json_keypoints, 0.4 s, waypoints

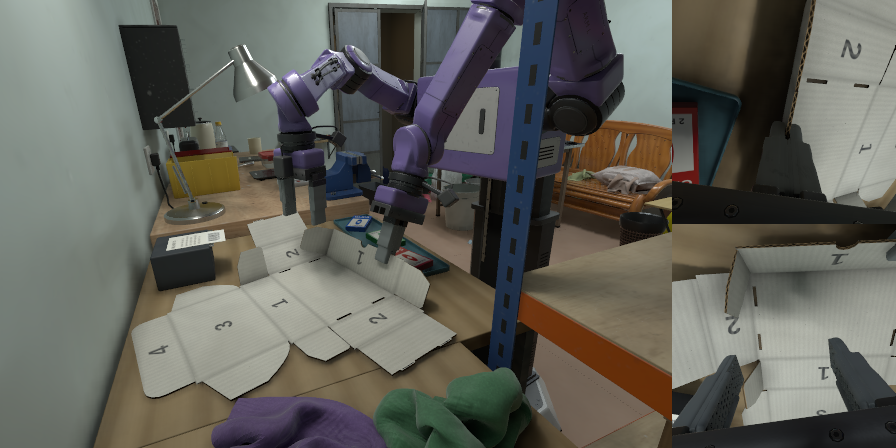R 589 32 135, 1 0 -100, -22 97 -1, 80. L 485 153 59, 40 4 -92, 91 7 40, 2. Base. Camera 850 636 340, -45 -83 -33, -86 50 -6
{"right": {"points": [587.9, 32.3, 254.8, 600.0, -16.9, 135.1, 577.7, 80.6, 134.6]}, "left": {"points": [437.5, 148.2, 168.9, 495.5, 153.4, 63.3, 474.9, 151.8, 54.3]}, "base": [0.0, 0.0, 0.000]}

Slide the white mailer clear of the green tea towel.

{"right": {"points": [587.6, 31.0, 222.2, 599.7, -18.1, 102.4, 577.4, 79.4, 102.0]}, "left": {"points": [429.0, 92.9, 167.3, 485.3, 105.1, 61.5, 467.0, 100.9, 53.3]}}
